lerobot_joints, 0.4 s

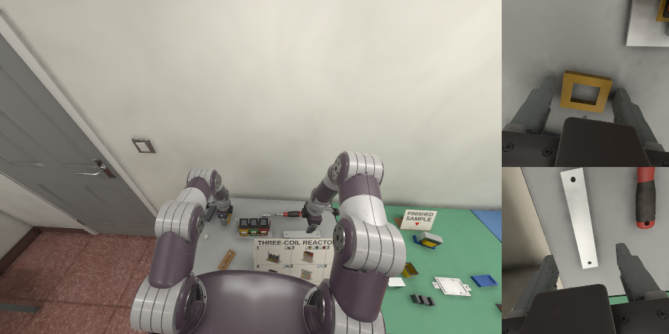R joints 9 36 29 99 0 15 -103, 416 -245 135, 0 0 -100, 100 8 0, 72. L joints -1 62 30 68 0 19 -94, 481 177 15, 0 0 -100, -100 9 0, 72. Torso joints 827. Base. Camera 24 5 905, 70 5 -71, 6 -100 0
{"right_j1.pos": 8.9, "right_j2.pos": 36.5, "right_j3.pos": 29.3, "right_j4.pos": 99.1, "right_j5.pos": -0.1, "right_j6.pos": 14.8, "right_j7.pos": -103.3, "right_grip.pos": 76, "left_j1.pos": -1.5, "left_j2.pos": 62.2, "left_j3.pos": 30.3, "left_j4.pos": 68.4, "left_j5.pos": 0.4, "left_j6.pos": 19.0, "left_j7.pos": -94.1, "left_grip.pos": 76, "t1.pos": 827.4, "forward.pos": 0.0, "left.pos": 0.0, "turn_left.pos": 0.0}

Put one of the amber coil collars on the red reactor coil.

{"right_j1.pos": 8.9, "right_j2.pos": 36.5, "right_j3.pos": 29.3, "right_j4.pos": 99.1, "right_j5.pos": -0.1, "right_j6.pos": 14.8, "right_j7.pos": -103.3, "right_grip.pos": 76, "left_j1.pos": -1.4, "left_j2.pos": 62.2, "left_j3.pos": 30.2, "left_j4.pos": 68.4, "left_j5.pos": 0.3, "left_j6.pos": 19.1, "left_j7.pos": -94.0, "left_grip.pos": 34, "t1.pos": 827.4, "forward.pos": 0.0, "left.pos": 0.0, "turn_left.pos": 0.0}
